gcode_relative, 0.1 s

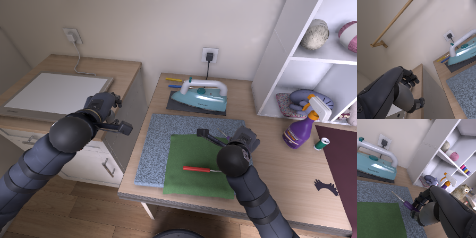R 450 -203 848, 30 -11 -95, 71 -64 30, 8, tips 16 36 124, 20 59 125, 4 58 125, -12 55 121, -27 57 109. L 501 204 952, 43 1 -90, -90 0 -43, 39, tips 15 -20 124, 21 -74 125, 4 -74 125, -13 -75 122, -28 -77 110. Base. Head 0 50. Camera 127 1 1368, 64 0 -77, 0 -100 0

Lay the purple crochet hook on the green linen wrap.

T1 G91 G1 X-6.6 Y10.7 Z-2.6 A-0.8 B-1.2 C3.2 S0.0
T2 G91 G1 X0.0 Y0.0 Z0.0 A0.0 B0.0 C0.0 S39.7
